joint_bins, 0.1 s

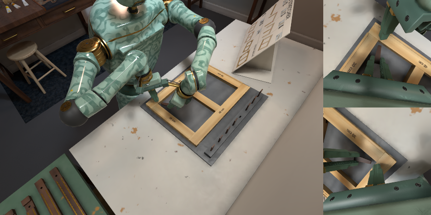R joints 109 48 -79 143 -137 115 95, 435 -153 47, 29 7 -95, -61 -76 -24, 0. L joints 117 -10 -97 55 -88 108 -129, 505 -127 44, -42 -18 -89, -38 93 0, 17. Torso joints 131. Base. Camera 835 -448 688, -44 36 -82, 70 71 -7

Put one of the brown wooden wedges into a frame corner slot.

128 128 128 128 128 128 128 0 127 127 127 126 128 129 126 0 128 128 128 128
